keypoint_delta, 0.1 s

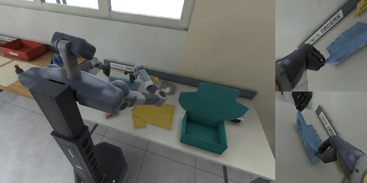R -24 799 1060, -2 100 6, -35 -6 94, 0, tips 15 40 123, 21 54 125, 4 56 124, -13 52 122, -28 53 109. L -264 801 1141, 3 100 5, -39 6 -92, 0, tips 15 -39 124, 22 -51 126, 4 -45 124, -13 -47 122, -28 -49 109. Base. Camera 923, 2 66 75, 100 -4 0

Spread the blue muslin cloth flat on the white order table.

R493517485500499502503500493t500503499i500497499m500501500r500500500l500500500 L495517485499499497499499497t501491497i499507498m500501500r500499500l500500500 B500500500
